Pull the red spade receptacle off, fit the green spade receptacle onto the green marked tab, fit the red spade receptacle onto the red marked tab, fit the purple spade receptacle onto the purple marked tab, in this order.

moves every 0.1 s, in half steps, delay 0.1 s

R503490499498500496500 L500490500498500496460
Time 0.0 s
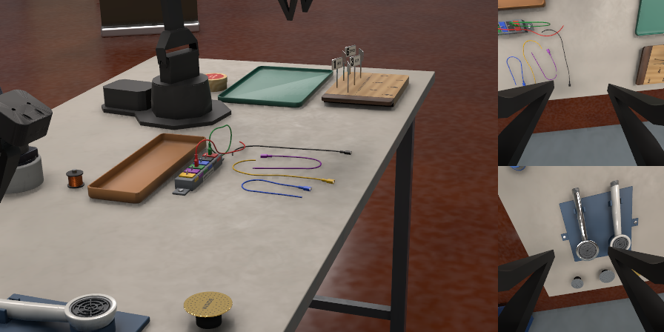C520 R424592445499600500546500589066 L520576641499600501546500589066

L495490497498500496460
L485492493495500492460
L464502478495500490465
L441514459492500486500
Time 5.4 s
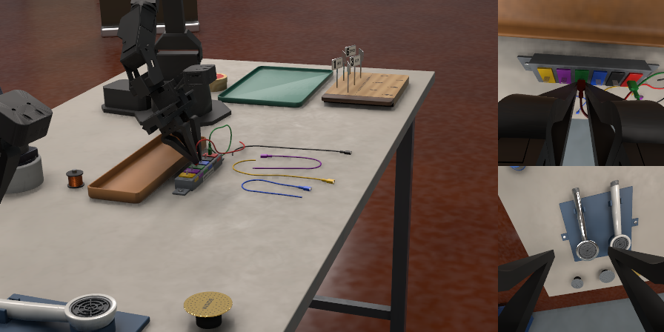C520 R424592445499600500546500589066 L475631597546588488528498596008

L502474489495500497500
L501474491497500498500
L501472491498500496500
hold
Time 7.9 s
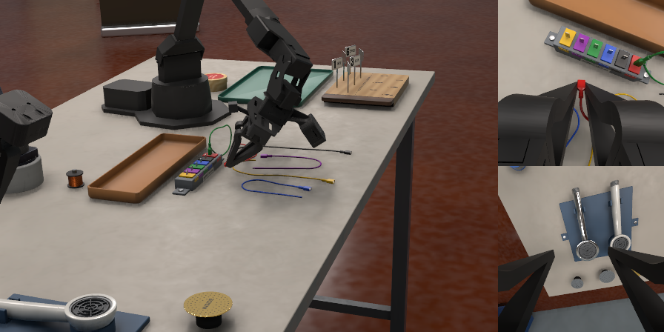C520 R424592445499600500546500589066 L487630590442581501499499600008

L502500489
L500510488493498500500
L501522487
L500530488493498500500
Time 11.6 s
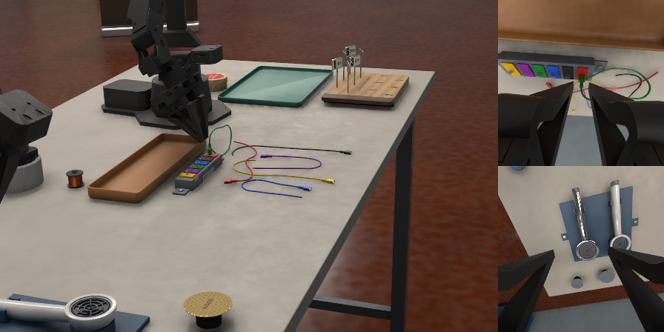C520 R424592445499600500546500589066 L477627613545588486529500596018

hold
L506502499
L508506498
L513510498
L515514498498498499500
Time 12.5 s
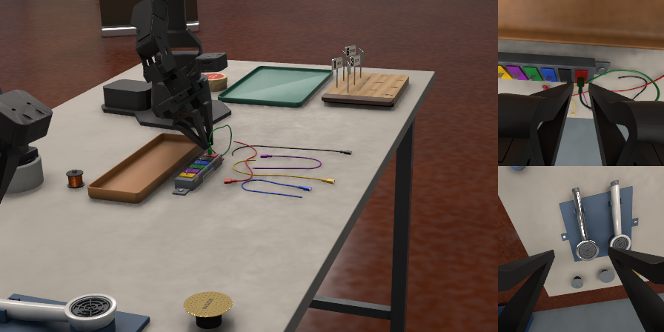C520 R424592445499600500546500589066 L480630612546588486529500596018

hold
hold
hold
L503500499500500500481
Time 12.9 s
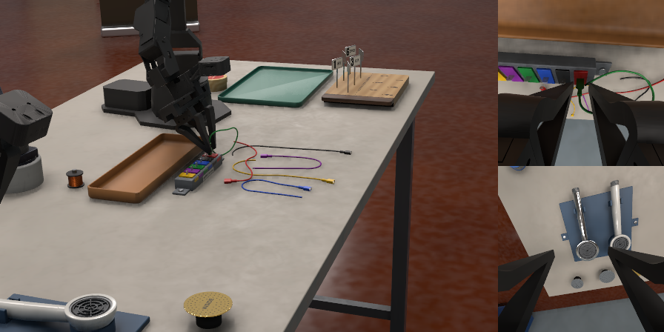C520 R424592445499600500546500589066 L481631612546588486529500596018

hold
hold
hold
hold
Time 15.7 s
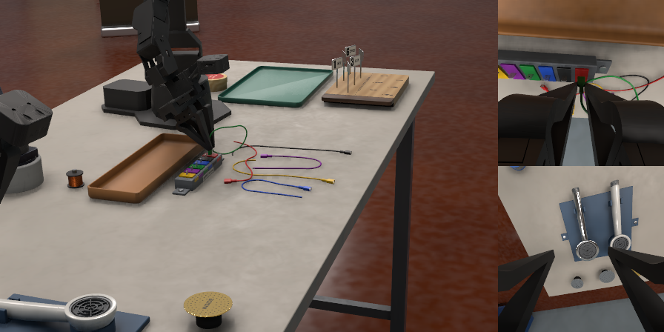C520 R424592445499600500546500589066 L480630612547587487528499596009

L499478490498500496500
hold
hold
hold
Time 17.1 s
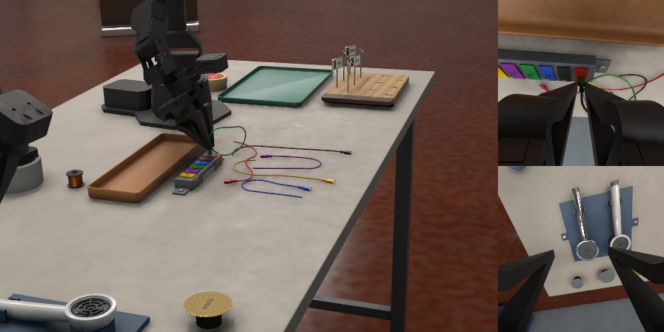C520 R424592445499600500546500589066 L480630612548587489526498596008

L502480489495500497500
L505480489494500499500
L502482489
L499484490497500498500
hold
L499482490498500496500
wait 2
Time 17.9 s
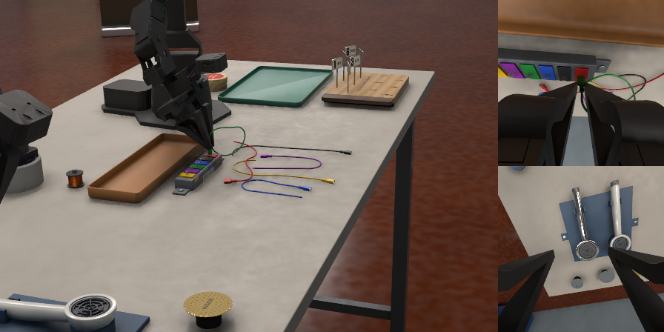C520 R424592445499600500546500589066 L480630612548587490526497597008

L500486493
L500488493496500500510
L500490493496500500506
hold
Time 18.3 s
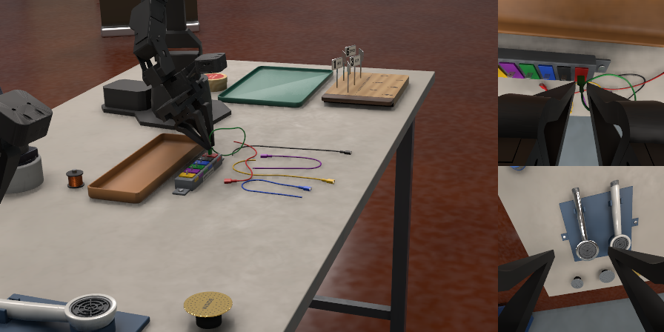C520 R424592445499600500546500589066 L480630612549587490525497597018

hold
hold
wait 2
L501500494494504494500
L502508497494506491500
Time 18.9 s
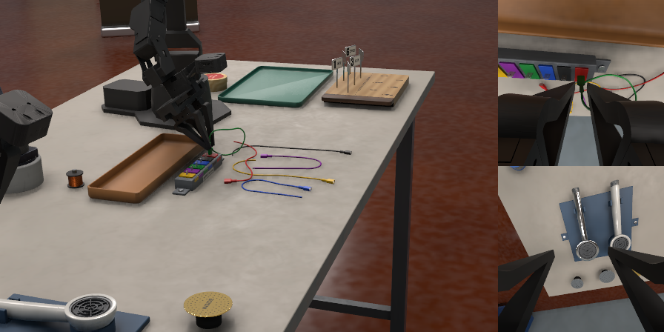C520 R424592445499600500546500589066 L480630612549587490525497597014

L501512498493508489500
L498512499494508491500
L499506497495508492500
L499502497
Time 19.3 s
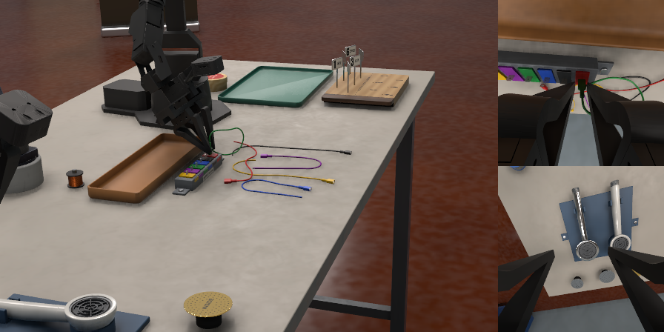C520 R424592445499600500546500589066 L481632612553584485527500596014

hold
hold
L498498499500500500486
hold
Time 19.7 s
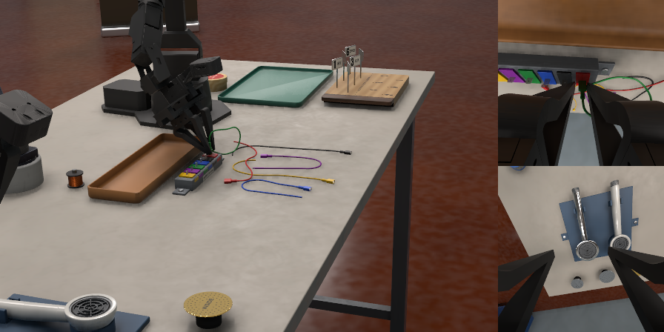C520 R424592445499600500546500589066 L481632612554583484529500596014

hold
hold
hold
hold
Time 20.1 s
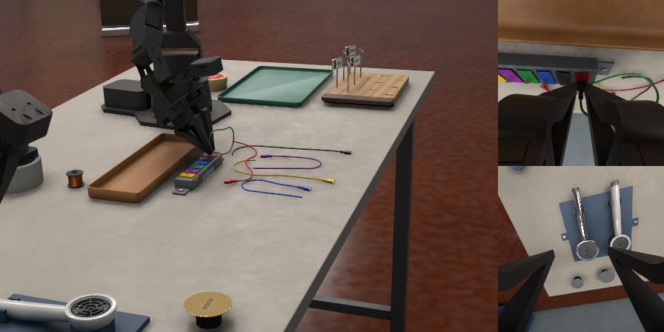C520 R424592445499600500546500589066 L481632612554583485529499596008

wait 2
L502484489494500499500
L504472482490500496500
L501460472488502497500
L499452464484504495500
L501450468485502493500
L505450473488502493500
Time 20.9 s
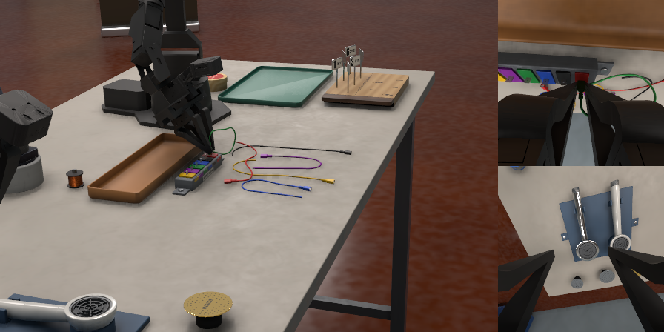C520 R424592445499600500546500589066 L481632612554583485528499596008

L502452471
L498454468487504494500
L501466479491502495500
L504478490495500497500
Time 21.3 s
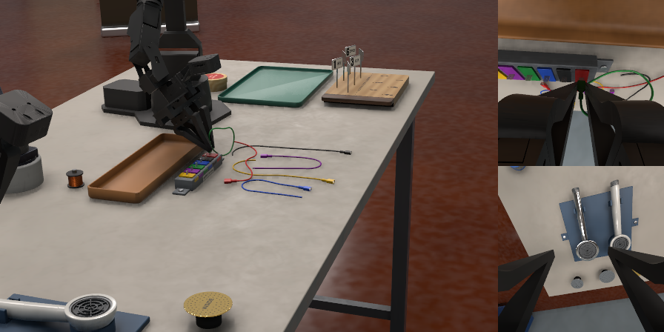C520 R424592445499600500546500589066 L481631612556582486528498596008

L503482492
L501484491
L501482491495498497500
L501480491
hold
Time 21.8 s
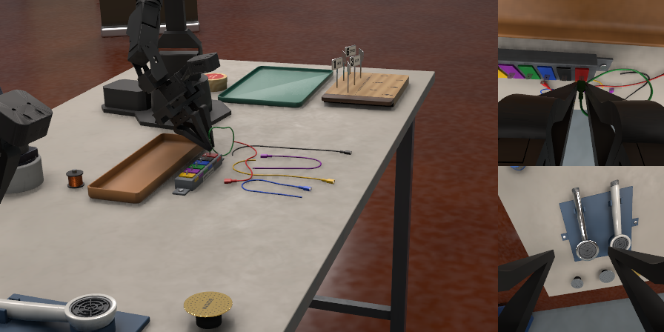C520 R424592445499600500546500589066 L481630612557581486527498596008

L501484491497500498500
hold
hold
L497474482493502500500
L494464472492502502500
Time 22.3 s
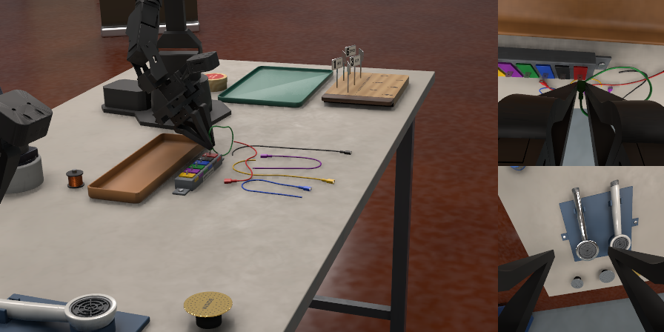C520 R424592445499600500546500589066 L481630613558581487527497596008

L485458448493502507500
L476460424493502512500
L472474412492502514500
L474494416493500512500
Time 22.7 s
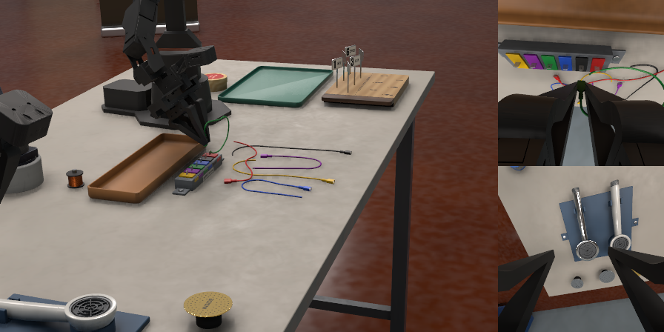C520 R424592445499600500546500589066 L478626606554583484529499596008

L482504437
L489504458494500506500
L495500474
hold
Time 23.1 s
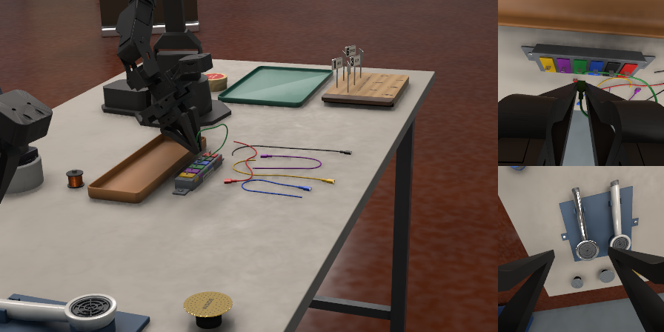C520 R424592445499600500546500589066 L476627598550585483529502596008

hold
hold
hold
hold
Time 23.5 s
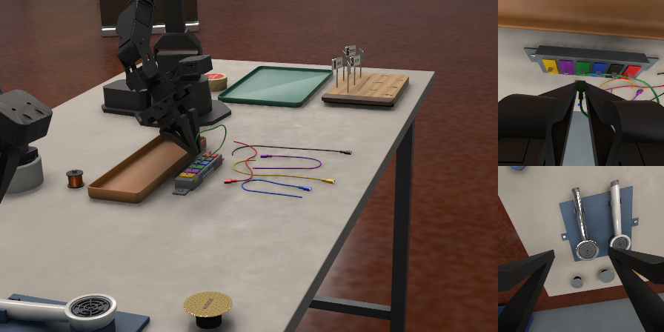C520 R424592445499600500546500589066 L475628597550585483529502596008

hold
L502496489497500501500
L503502492
L503504492
L503502492499500502500
L503500492
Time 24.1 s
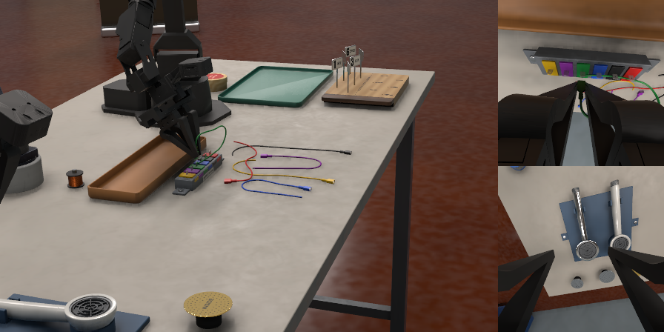C520 R424592445499600500546500589066 L475629597550585483529502596008

hold
hold
hold
hold
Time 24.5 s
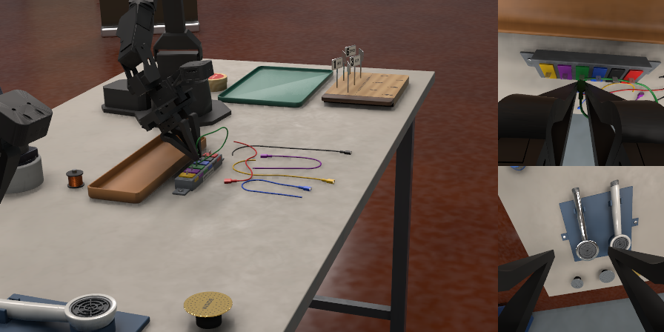C520 R424592445499600500546500589066 L476630597549586484529501596008

L501494491
L500496493498500499500
L500498493
L501500494
L501500494500500500500
L502504497
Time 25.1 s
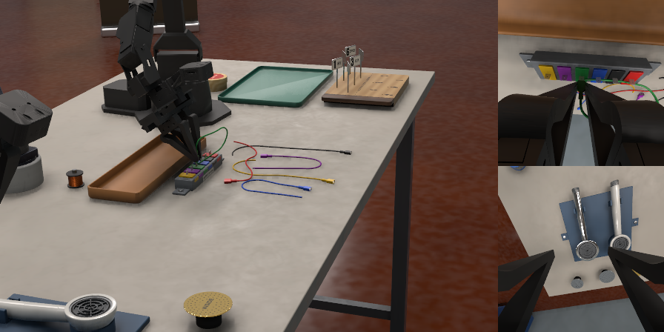C520 R424592445499600500546500589066 L476630597550585485529500596008

L502506501503500499500
L501508506
hold
hold
hold
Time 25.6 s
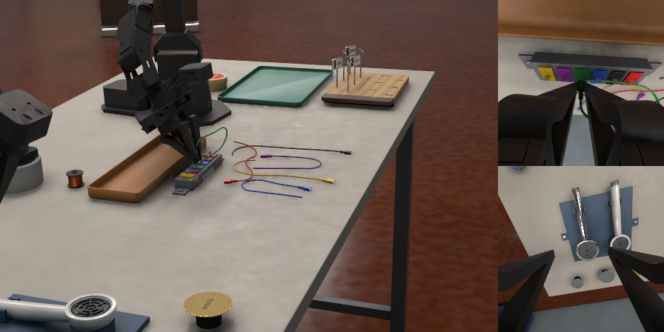C520 R424592445499600500546500589066 L476631597550585485529500596008

L499514509504500500500
L497522512506500501500
L498526515508500503500
L496530518
hold
L495530520508498503500
hold
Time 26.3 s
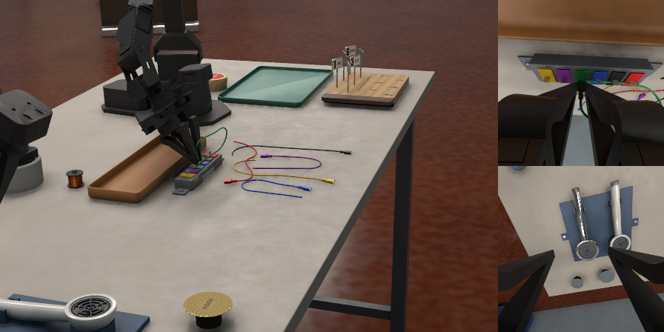C520 R424592445499600500546500589066 L476631597550585485530500595008

hold
L497508505502500501500
L500490493497500501510
L501486491496502500500
hold
L502484489
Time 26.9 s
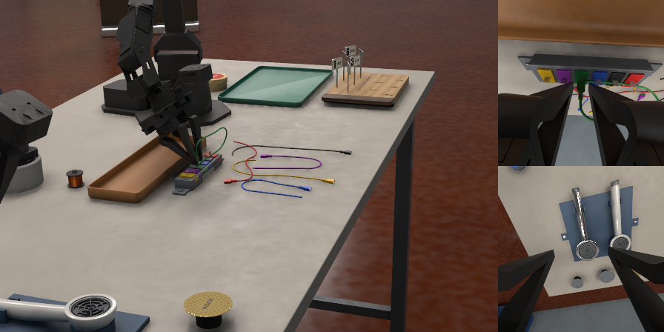C520 R424592445499600500546500589066 L475631597550585485530499595018

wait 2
L499490490496498500500
L500496488
L503498488496496500500
L507496485
L506478483493500500500
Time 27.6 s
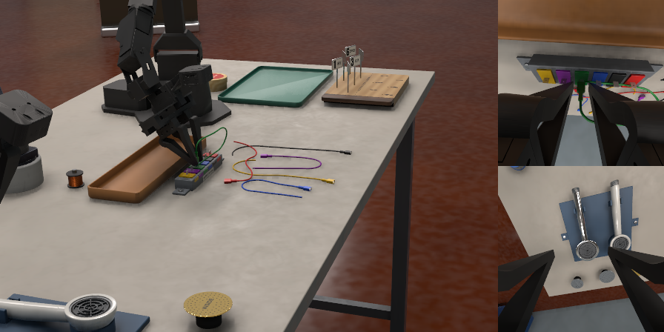C520 R424592445499600500546500589066 L476632597550585485529499596018

L505462484493500500496
L500452486
L494446487490500501500
L492450486490500501500
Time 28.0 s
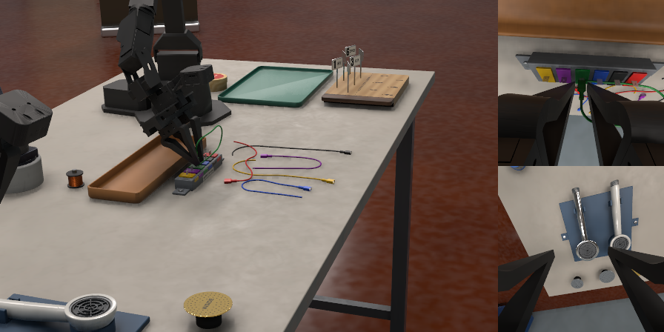C520 R424592445499600500546500589066 L476631597550585486529499596014

L491458488
hold
hold
hold
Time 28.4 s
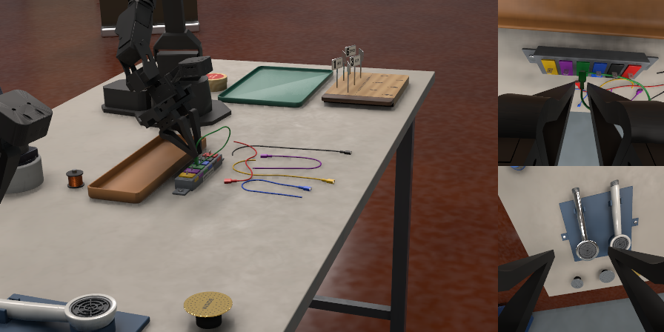C520 R424592445499600500546500589066 L475628597550585485529500596014

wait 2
L497492493496502500503
L498508499498502499500
L497518501
L499526502
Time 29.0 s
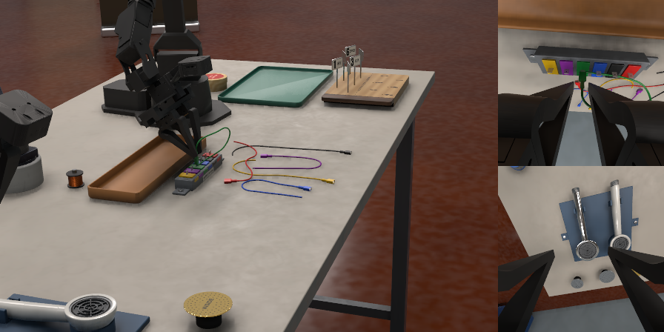C520 R424592445499600500546500589066 L475628597550585485529500596017

L500522500
L501516498
L504508498500500500500
L508502498
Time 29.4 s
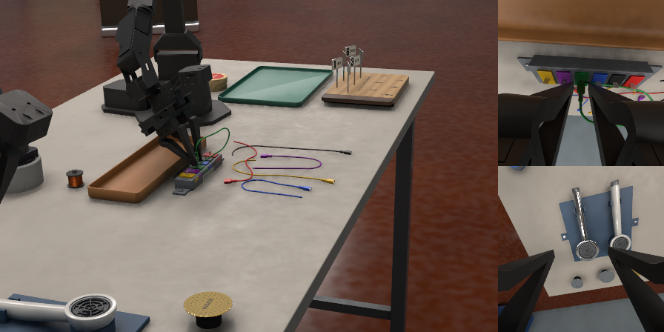C520 R424592445499600500546500589066 L475632597550585485529500596017

L510494492498500499500
L511492486496500500500
L512490484
L509490485
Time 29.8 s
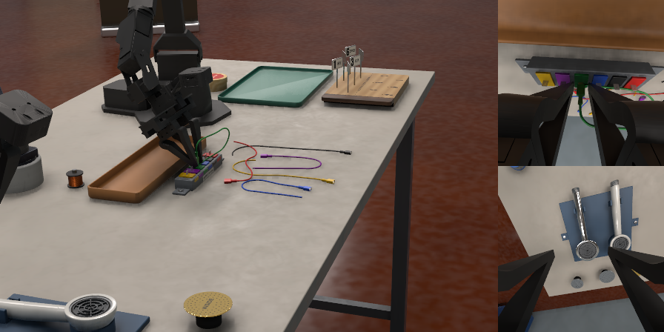C520 R424592445499600500546500589066 L476633597550585485530499596017

hold
hold
hold
hold
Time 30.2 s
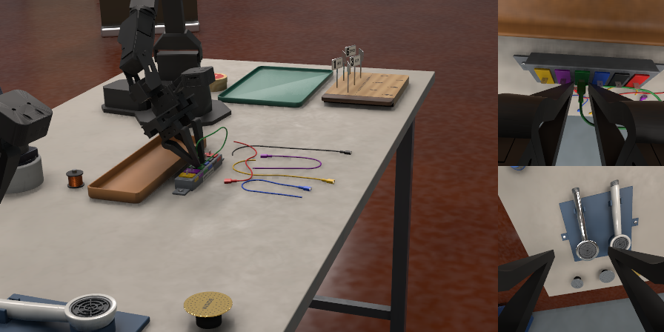C520 R424592445499600500546500589066 L477633597550585485529500596017

hold
L498478487
L495468485493500500496
L494460487
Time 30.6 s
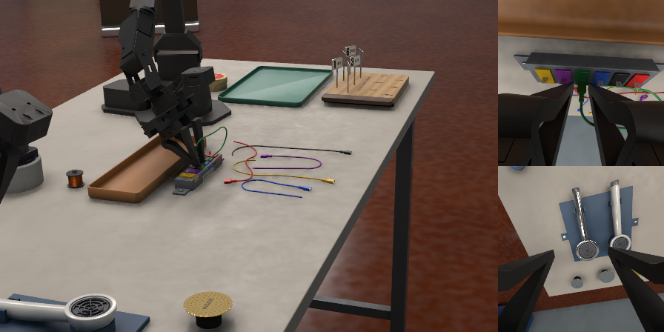C520 R424592445499600500546500589066 L477632597550585485529499596017

L493454489
L491450488
L491452488
L491456488
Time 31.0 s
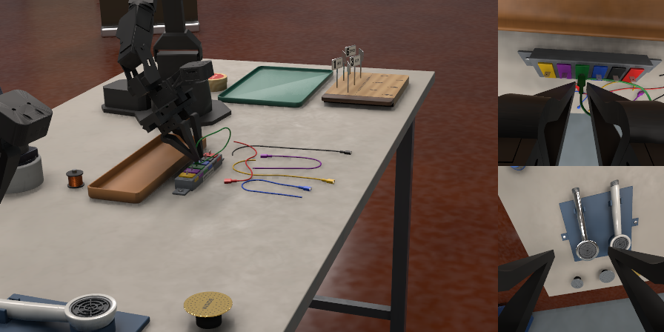C520 R424592445499600500546500589066 L476630597550585485529499596013

hold
L496466488
hold
hold
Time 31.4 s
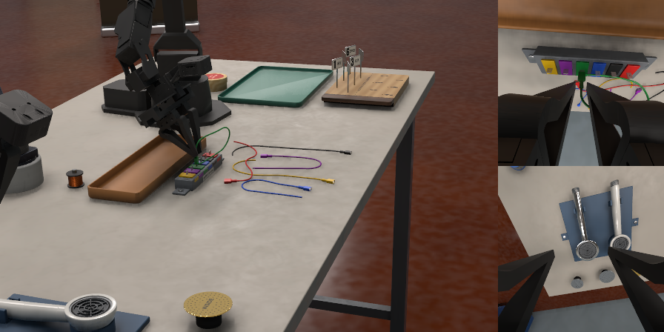C520 R424592445499600500546500589066 L475628597550585486529499596013

hold
hold
L497474486492502502486
hold
hold
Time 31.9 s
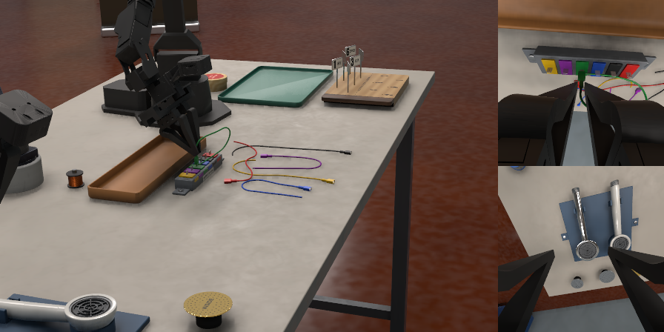C520 R424592445499600500546500589066 L475628597550585486529499596005

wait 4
L502500501499500502500
L505524515506498501500
L506540528513496501500
L508552536517496503500
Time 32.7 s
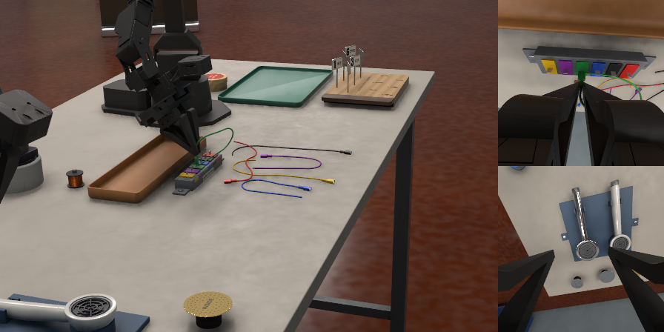C520 R424592445499600500546500589066 L475628597550585485529499596004

L504554535
L499552532514496504500
L501552536517496503500
L505552538517494503500
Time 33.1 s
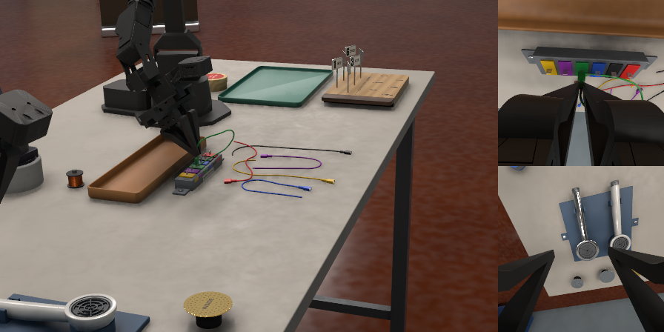C520 R424592445499600500546500589066 L476628597550585485530499595004

L502548534515494502500
L498544529514496504500
L499542528
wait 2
L488552535516498505500
L479558538518500504500
L471558536517500506500
L470558533
L492552535516496505500
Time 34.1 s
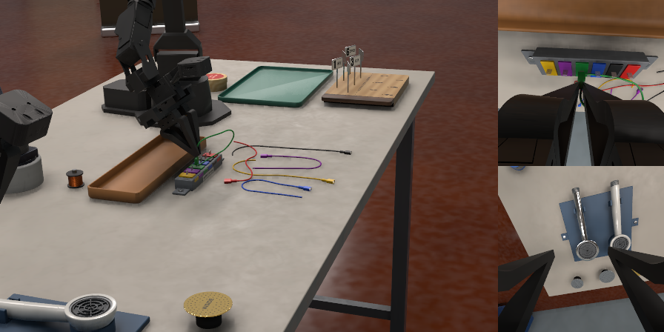C520 R424592445499600500546500589066 L475629597551585485530499595004

L515548537517490503500
L515546533514490504500
L510544530514492504500
L503540525512494503500
